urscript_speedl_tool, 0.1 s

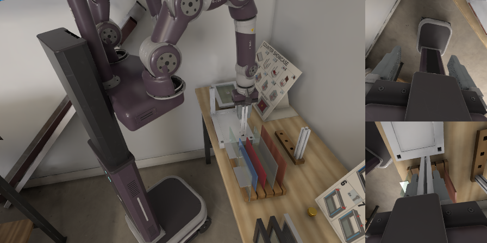R 190 627 765, 1 100 0, 99 -1 10, 28. L -129 490 1028, 0 100 0, 64 0 -77, 94. Base. Camera 813, -7 64 77, 99 12 0

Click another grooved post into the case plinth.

speedl(in_tool([0.032, -0.207, 0.026, -0.05, 0.07, 0.09]), a=5) # right
rq_move(255) # right
speedl(in_tool([0.000, 0.000, 0.000, 0.00, 0.00, 0.00]), a=5) # left
rq_move(0) # left
set_base([0.000, 0.000, 0.00])
